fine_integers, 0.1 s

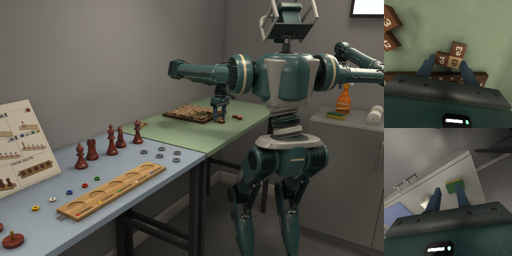R 260 -441 1013, 1 -1 -100, 87 50 0, 34. L 365 205 824, 0 1 -100, -55 83 0, 58. Base. Camera -1450 742 1373, 93 -19 -31, -20 -98 2
25998,-44084,101252,15700,27092,-99,3424,36510,20522,82402,-9077,30019,66,5842,0,0,0

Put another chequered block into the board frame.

26022,-44097,101236,15701,27091,-99,3424,36506,20523,82654,-9079,30021,54,4738,-1,7,2
